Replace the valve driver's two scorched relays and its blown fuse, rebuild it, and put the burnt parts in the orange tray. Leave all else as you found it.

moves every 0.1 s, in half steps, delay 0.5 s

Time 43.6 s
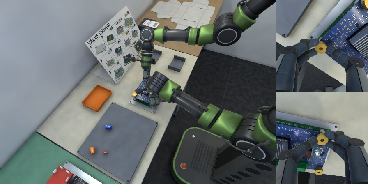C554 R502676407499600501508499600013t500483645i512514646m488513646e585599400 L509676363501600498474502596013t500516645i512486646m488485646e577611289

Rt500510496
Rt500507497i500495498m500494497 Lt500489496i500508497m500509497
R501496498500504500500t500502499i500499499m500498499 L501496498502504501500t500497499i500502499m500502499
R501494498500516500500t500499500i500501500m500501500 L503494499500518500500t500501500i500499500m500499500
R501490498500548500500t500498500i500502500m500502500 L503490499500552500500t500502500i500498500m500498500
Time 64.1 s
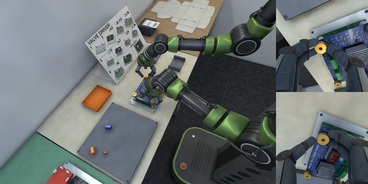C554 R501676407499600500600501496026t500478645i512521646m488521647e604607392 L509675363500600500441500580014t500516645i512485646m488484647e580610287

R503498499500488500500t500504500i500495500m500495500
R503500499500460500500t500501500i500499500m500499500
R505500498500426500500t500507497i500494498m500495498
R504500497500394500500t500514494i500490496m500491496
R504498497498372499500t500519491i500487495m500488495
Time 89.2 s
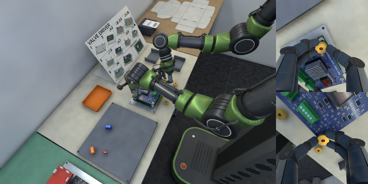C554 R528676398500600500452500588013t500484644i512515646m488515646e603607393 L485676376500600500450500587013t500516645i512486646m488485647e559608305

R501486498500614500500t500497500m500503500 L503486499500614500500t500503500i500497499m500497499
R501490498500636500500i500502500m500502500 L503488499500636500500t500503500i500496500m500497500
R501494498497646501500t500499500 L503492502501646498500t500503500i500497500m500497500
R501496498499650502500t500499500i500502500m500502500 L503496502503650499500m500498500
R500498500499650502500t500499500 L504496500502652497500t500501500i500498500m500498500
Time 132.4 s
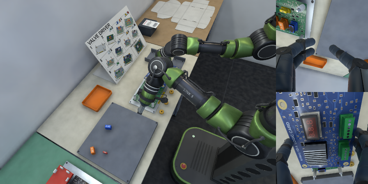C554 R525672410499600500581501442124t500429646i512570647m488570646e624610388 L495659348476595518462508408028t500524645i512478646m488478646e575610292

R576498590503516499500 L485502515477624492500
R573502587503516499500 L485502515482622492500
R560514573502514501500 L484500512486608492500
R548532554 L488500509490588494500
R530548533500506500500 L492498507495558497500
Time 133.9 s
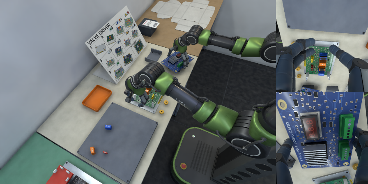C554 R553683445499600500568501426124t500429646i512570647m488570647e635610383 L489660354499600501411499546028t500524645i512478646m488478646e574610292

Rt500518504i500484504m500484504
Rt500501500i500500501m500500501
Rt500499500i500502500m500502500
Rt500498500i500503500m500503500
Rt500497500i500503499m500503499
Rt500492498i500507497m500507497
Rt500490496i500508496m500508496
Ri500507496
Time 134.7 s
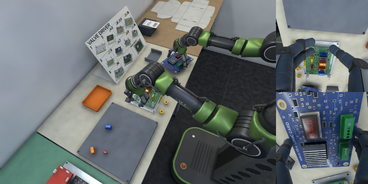C554 R552685445499600501568501426126t500428645i512572647m488572646e635610383 L490660354499600501411499546028t500524645i512478646m488478646e574610292

Rt500496497
hold
hold
hold
R503490499
R503472499
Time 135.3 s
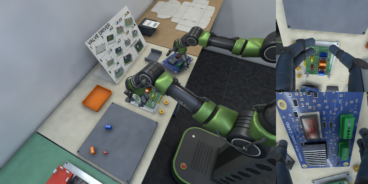C554 R552685445499600501568502426126t500417641i512581643m488581643e635610383 L490660354499600501411499546028t500524645i512478646m488478646e574610292

R503450499
R501430498
R501426498
R501432498
R501448498
hold
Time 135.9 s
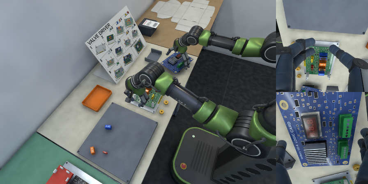C554 R553683445499600501568502426126t500416640i512582642m488582642e635610383 L490660354499600501411499546028t500524645i512478646m488478646e574610292

hold
hold
hold
hold
hold
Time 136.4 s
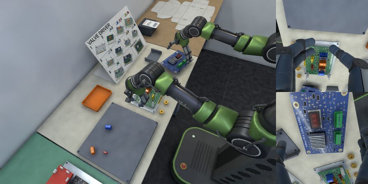C554 R553670444498600501568502426126t500416640i512582642m488582642e636610382 L490660354499600501411499546028t500524645i512478646m488478646e574610292

R488498484491516504500t500503502i500495503m500494503 L509508517498500499500t500505500i500495500m500495500
R472500468482534508500t500504502 L515520538i500494500m500494500
R457500453472550509500t500504503i500495503m500494503 L522530563
R449502444466560508500t500504503i500495503m500495503 L526538576
R445502439459564507500t500504502i500495502m500496502 L530542586
R442500436458566506500t500506502i500495501m500496501 L532542587501500498500
R442500436455568502500t500507502i500495501m500495501 L529538578
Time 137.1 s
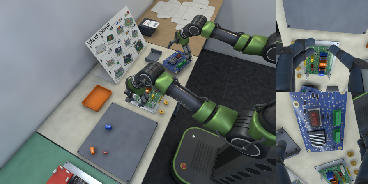C554 R552669443498600499565501424126t500417641i512581643m488580643e636610382 L490661355500600500411500546032t500526645i512476646m488476646e574610292

R440500435454566500500t500503501i500494500m500495500 L524530564
R440502435453564494500t500506501i500494501m500495500 L516520541
R441502433452562492500t500505500i500495500m500496500
R442502436450562488500i500495500m500496500
R442502436450558488500t500504500i500496500m500496500
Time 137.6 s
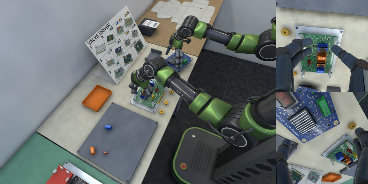C554 R541670432488597477530482406126t500425645i512573646m488573647e630610386 L495669370500600499411501546039t500529645i512472646m488472646e569610298

R448500441452552487500t500504500i500496500m500496500 L503498499
R457500451459542486500t500505500i500496500m500496500
R471500466471528491500t500504500i500496500m500496500
Rt500504500i500496500m500496500
Rt500504500i500495500m500496500
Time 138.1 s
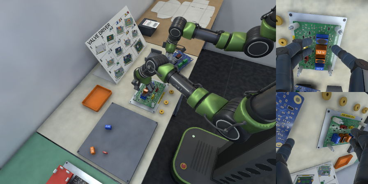C554 R529670418477586455487452413116t500432646i512565647m488565647e620610391 L497672377501600500411501546039t500529645i512472646m488472646e567609302

R502498497498502499500t500504500i500495500m500496500
Rt500504500i500495500m500496500
R501498498t500504500i500495500m500496500
Rt500504500i500495500m500496500
Rt500504500i500495500m500496500
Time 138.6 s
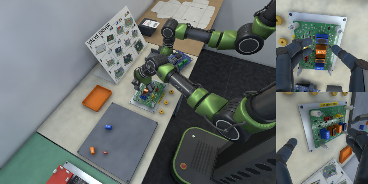C554 R522670410470577443465436432104t500438646i512559647m488559647e611609395 L497672377501600500411501546039t500529645i512472646m488472646e567609302

Rt500504500i500495500m500496500
Rt500504500i500495500m500496500e499508502 Le499508502
Rt500504500i500495500m500496500e500518500 Le500518500
R503496499t500504500i500495500m500496500e500528500 Le500528500
Rt500504500i500495500m500496500e500534500 L501496498e500534500
Rt500504500i500495500m500496500e499540502 L501496498e499540502
Rt500504500i500495500m500496500e497546501 Le499546502
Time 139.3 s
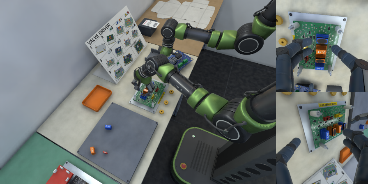C554 R522670410470577443465436432088t500446646i512550647m488552647e611609395 L497672377501600500411501546039t500529645i512472646m488472646e567609302

Rt500504500i500495500m500495500e496550503 Le498550503
R501498498t500504500i500495500m500495500e496552503 Le498554503
Rt500505500i500495500m500495500e494554503 Le497554505
Rt500505500i500495500m500495500e494554503 Le494554506
Rt500505500i500495500m500495500e491554504 Le493554508
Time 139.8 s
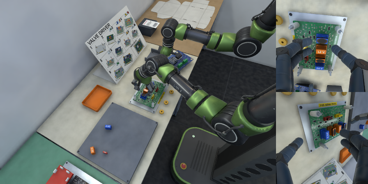C554 R522670410470577443465436432077t500451646i512543647m488547647e611614395 L497672377501600500411501546039t500529645i512472646m488472646e567614302

Rt500505500i500495500m500495500e491554504 Le493554508
Rt500505500i500495500m500495500e488554505 Le492554509
R501500498t500505500i500495500m500495500e488550505 Le492550509
Rt500505500i500495500m500495500e488542505 L501500498e492544509
Rt500505500i500495500m500495500e490534506 Le493534508
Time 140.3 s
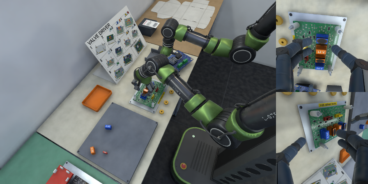C554 R522670410470577443464436432064t500458646i512536647m488540647e611624395 L497672377501600500411501546039t500529645i512472646m488472646e567624302

Rt500505500i500495500m500495500e491526504 Le494526506
Rt500505500i500495500m500494500
Rt500506500i500495500m500494500
Rt500506500i500495500m500494500
Rt500506500i500495500m500494500
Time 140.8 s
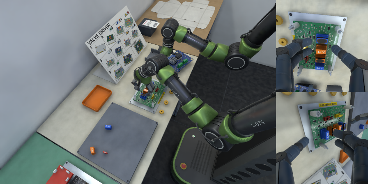C554 R522670410470577443464436432050t500465646i512530647m488534647e609634396 L497672377501600500411501546039t500529645i512472646m488472646e566635303

Rt500506500i500495500m500494500
Rt500506500i500495500m500494500
Rt500506500i500495500m500494500
Rt500506500i500495500m500494500
Rt500506500i500495500m500494500
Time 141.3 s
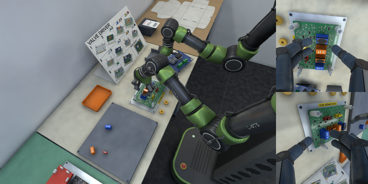C554 R522670410470577443465436432035t500472646i512523647m488526647e609638396 L497672377501600500411501546039t500529645i512472646m488472646e565638304

Rt500506500i500495500m500494500
Rt500506500i500495500m500494500
Rt500506500i500495500m500494500
R499500497t500506500i500495500m500494500 L503502499
R487504486t500506500i500495500m500494500 L503514499
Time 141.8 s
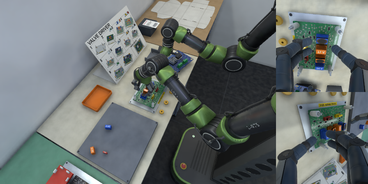C554 R522670410470577443465436432019t500481646i512516647m488518647e609638396 L497672377501600500411501546039t500529645i512472646m488472646e565638304

R473508471t500503499i500498499m500497499 L501530498499498502500
R454512451t500512494i500491496m500490496 L501540498
R438516438t500521487i500483491m500483491 L501540498
R432518432t500528481i500477487m500477487 L501536498
R437520433t500520487i500483491m500483490 L501532498
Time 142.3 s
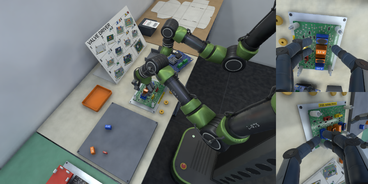C554 R522670410471577443465436432003t500490646i512509647m488509647e609638396 L497672377501600500411501546039t500529645i512472646m488472646e565638304

R452522443t500513494i500489495m500489495 L501522498
R470524456t500504498i500495498m500495498
R483524472t500498501i500500501m500500501
R494524485t500494502i500503501m500503501
R499524493i500503501m500503501
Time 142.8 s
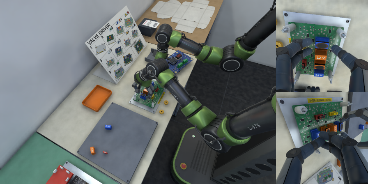C554 R513673402471577443464436432000t500499642i512502644m488502645e604636395 L497679377500600499411501546039t500529645i512472646m488472646e566638303

R501524498 L502500501
R501518498m500503501
Rt500503498i500495497m500495497
R501514498t500499501i500497499m500497499
Rt500497502i500498500m500498500
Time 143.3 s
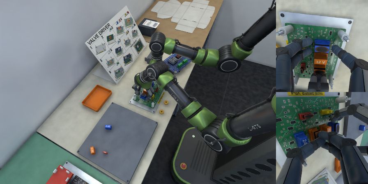C554 R506678393471577443464436432000t500498642i512502645m488502646e600635394 L497682377500600499411500546039t500529645i512472646m488472646e567638303

hold
Rm500498500
Rt500497502
hold
Rm500497499
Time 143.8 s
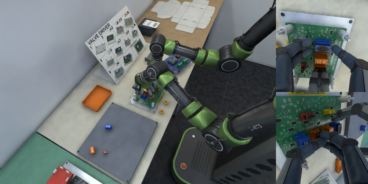C554 R506680393470576443465435432000t500500641i512504645m488504645e600635394 L498682377500600499411500546039t500529645i512472646m488472646e567638303

L498500499
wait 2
Lt500494500i500507500m500507500
Lt500489500i500512500m500512500
L500498500
Lt500498500i500502500m500502500
Lt500495498i500503498m500503498
Lt500489496i500507497m500507497
L500498500t500487495i500509497m500509497
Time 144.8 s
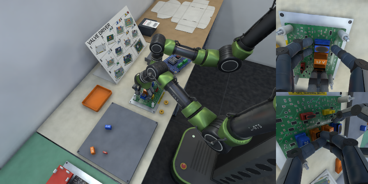C554 R506680394470576443465435432000t500501641i512505646m488505646e600635394 L497682377500600499411500546034t500526645i512474646m488474646e566638303

L500492500t500487495i500510497m500509497
L501488498m500510497
L501482498i500510497
L501480498
L500474500
L500466500
L500458500
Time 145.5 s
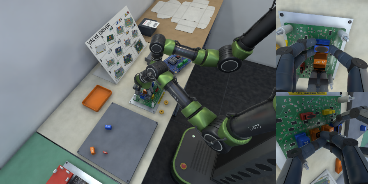C554 R506680394470576442465435432000t500501641i512505646m488505646e600635394 L497682377500600499411500546022t500520645i512480646m488481646e566638303

L501460498
hold
hold
hold
hold
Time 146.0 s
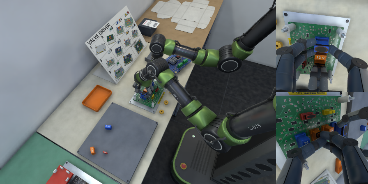C554 R506680394470576443465435432000t500501641i512505646m488505646e600635394 L497677377500600500411500546022t500520644i512480646m488480646e566638304

hold
R505492503 L484490487502500501500
R514472512 L463482472
R531460531t500498502i500497499 L426480456502496501500
R549456548t500500501i500497499m500497499 L394486448500492500500
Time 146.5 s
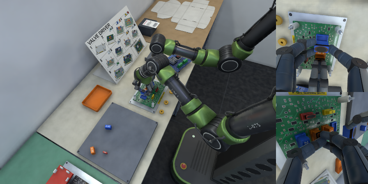C554 R506680394470576443465435432000t500501641i512505646m488505646e600635394 L497672377500600499411500546022t500520644i512480646m488480646e565638304

R563464560t500501500i500497499m500497499 L368494445500490500500
R569474566t500502499i500496498m500496498 L352500449500488500500
R566480562t500503499i500495498m500495498 L341504464499488502500
R558484556 L336506482501488503500
R541490537t500501500i500497499m500497499 L334510501501488503500
R523494520500500500500t500497501i500501500m500501500 L335512516501488503500
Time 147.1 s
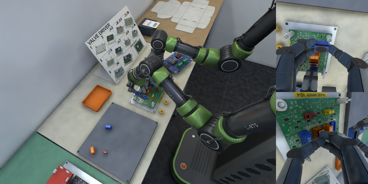C554 R509675397470577443465436432000t500499643i512503646m488503645e602636395 L488670372500600500410500544022t500520644i512480646m488480646e562638305

L343512527501490503500
Rt500497501 L353512530501490503500
Rt500497501 L379508528
L408506522501494503500
L446502515
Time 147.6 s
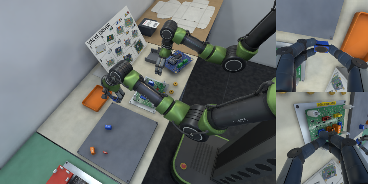C554 R521671409470577443465436432000t500499643i512503646m488503646e609638396 L457671366500600500407500537022t500520644i512480646m488480646e544631312

Rt500497501
Rm500501500
Ri500501500
Rt500497501
hold
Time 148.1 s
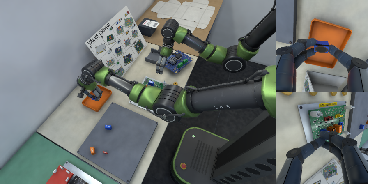C554 R522671410470577443464436432000t500498643i512504646m488504646e609638396 L429674371500600500405500531022t500520644i512480646m488480646e521614322

hold
hold
L504498497
Rt500496502i500502501m500502501 L505498498
hold
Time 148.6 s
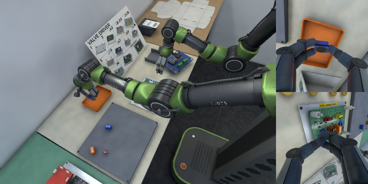C554 R522671410470577443465436432000t500498642i512504646m488504645e609638396 L426674372499600500405499530022t500520644i512480646m488480646e518611323

Rt500496501
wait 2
L507518492
Rt500510495i500492496m500492496 L511538488499500497500
Rt500521488i500483491m500483491 L511554488
Rt500524485i500480488m500480488 L508558491
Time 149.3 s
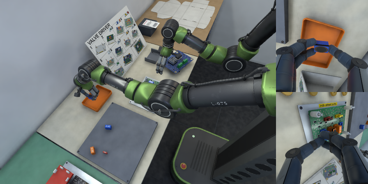C554 R522671410470577443465436432000t500496643i512505646m488505646e609638396 L426674372499600500405499530022t500520644i512480646m488480646e518611323

Rt500516490i500486492m500486492 L505550496
Rt500507496i500492496m500492496 L504536497
Rt500501500i500498499m500498499 L503520499
Rt500495503i500502502m500502502
Rt500494503i500504502m500504502 Lt500489497i500511496
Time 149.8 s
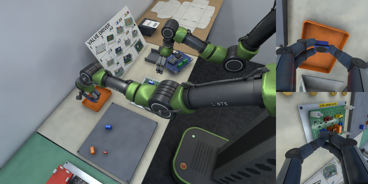C554 R522671410470577443465436432000t500499641i512502645m488502645e609638396 L427680371501600500405500530022t500520644i512480646m488480646e519611323

hold
Rt500495502
hold
Rt500497501 Lt500491497i500508498m500507498
Rt500503498i500497498m500497498 Lt500497499i500503499m500502499
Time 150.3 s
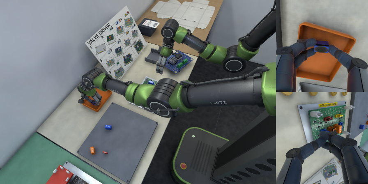C554 R522671410470577443465436432000t500499641i512504646m488504646e609638396 L427686371501600500405501530022t500520644i512480646m488480646e517610323

Rt500515491i500487493m500487493 Lt500501500i500499500m500499500
Rt500525484i500479488m500479488 Lt500502500i500498500m500498500
Rt500522487i500482490m500482490 Lt500503500i500497500m500497500
Rt500513493i500488494m500488494 Lt500504500i500496500m500496500
Rt500505498i500494498m500494498 Lt500507500i500494500m500494500
Rt500499501i500499500m500499500 Lt500505500
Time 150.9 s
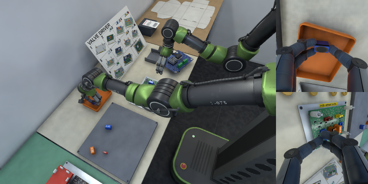C554 R522671410470577443465436432000t500494643i512505646m488505646e609638396 L427686371501600500405501530023t500520645i512480646m488481646e517610323

Rt500493503i500504502m500504502
Rt500493503 Lt500501501
Rt500494502i500503501m500503501
Lm500499501
L501492498
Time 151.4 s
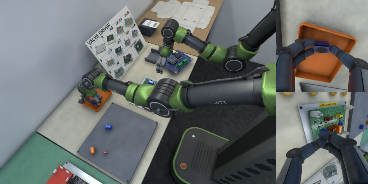C554 R522671410470577443465436432000t500501640i512502644m488502644e609638396 L427686370501600500405501530032t500525645i512476646m488476646e517610323

L501472498
Rt500510495i500492496m500492496 L505448496500498500500
Rt500521488i500483491m500483491 L516430479500494500500
Rt500525484i500479488m500479488 L532426456500490500500
Rt500517490i500485492m500485492 L554444425500484500500
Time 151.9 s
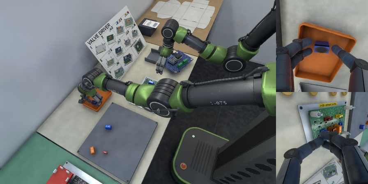C554 R522671410470577443465436432000t500494642i512505646m488505646e609638396 L427686370501600500405501530039t500529646i512473646m488472646e517610323

R501498498t500508496i500491496m500491496 L570466399500480500500
Rt500502499i500497499m500497499 L582484383500476500500
Rt500496502i500502501m500502501 L585494376498474499500
Rt500493503i500504502m500504502 L585496376498472499500
Ri500504502m500504502 L583498379498472499500
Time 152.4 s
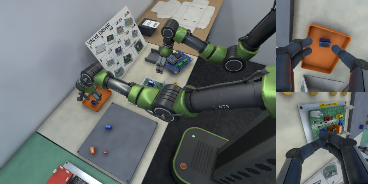C554 R522671410470577443465436432000t500501639i512501644m488501644e609638396 L430676367500600500404500527039t500529646i512472646m488472647e521615321

L572498396498476499500
Rt500495502 L558498418498482499500
L538498448
Rt500509496i500492496m500492496
Rt500521488i500483490m500483490
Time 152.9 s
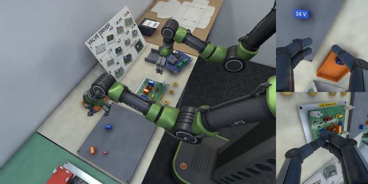C554 R522671410470577443465436432000t500498641i512503645m488503645e609638396 L445673345500600500401500511039t500529646i512472646m488472647e538630308

Rt500526484i500478487m500478487
Rt500517490i500485492m500485492
Rt500508496i500491496m500491496
Rt500502499i500497499m500497499 L501500498
Rt500496502i500501501m500501501 L499514497500506500500
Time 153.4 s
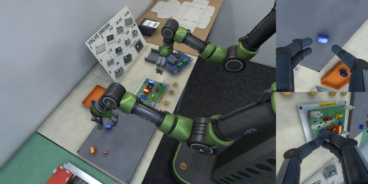C554 R522671410470577443465436432000t500496642i512504646m488504646e609638396 L454673332500600500400500501039t500529646i512472646m488472647e550635300

Rt500493503i500504502m500504502 L495528497500514500500
L497536498500516500500
Ri500503501m500503501 L497534498502514501500
Rt500495502 L501532498
L501528498
L503522499500502500500
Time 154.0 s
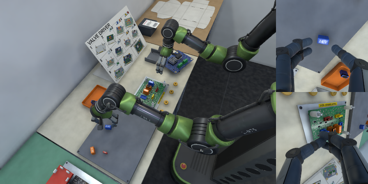C554 R522671410470577443465436432000t500499640i512503645m488503645e609638396 L454674332500600500400500503039t500529646i512472646m488472647e550635300

Rt500504499i500496499m500496499
Rt500516492i500487494m500487494
Rt500525484i500479488m500479488 L501500498
Rt500522486i500481489m500481489
Rt500513493i500488494m500488494
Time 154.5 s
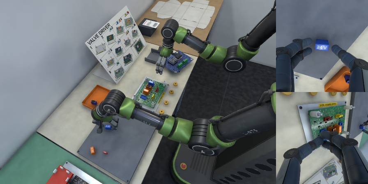C554 R522671410470577443465436432000t500494643i512506646m488506646e609638396 L453681331500600500401500510039t500529646i512472646m488472647e551636299

Rt500505497i500494497m500494497 Lt500495500i500503501m500505500
Rt500499501i500499500m500499500 Lt500488500i500511501m500513500
Rt500494503i500504502m500504502
Rt500494503i500504502m500504502 Lt500494500i500506500m500506500
Lt500498499m500503499
Rt500495502 Lt500492497i500505498m500506497
